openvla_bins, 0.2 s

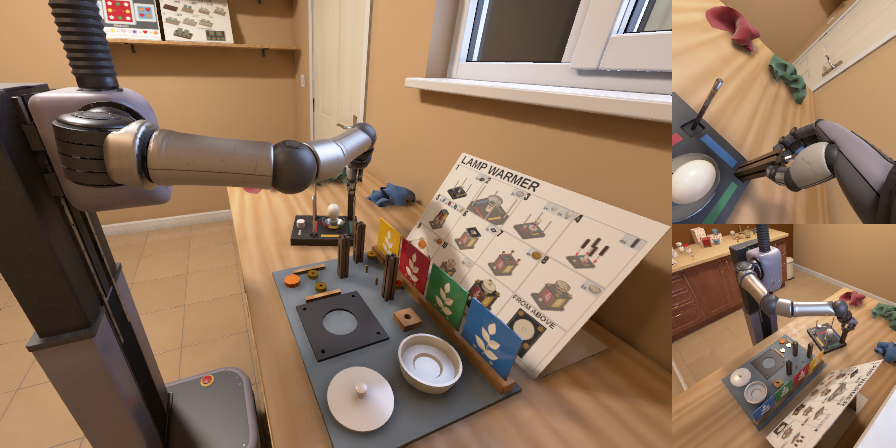R 47 -103 922, -4 89 46, 2 -46 89, 16, tips 12 26 104, 20 54 105, 5 54 105, -9 36 47. Base. Camera 458, 2 -88 -47

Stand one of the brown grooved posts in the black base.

128 126 127 128 128 128 60 127 123 129 128 131 128 128 131 129 128 128 128 128 128 128
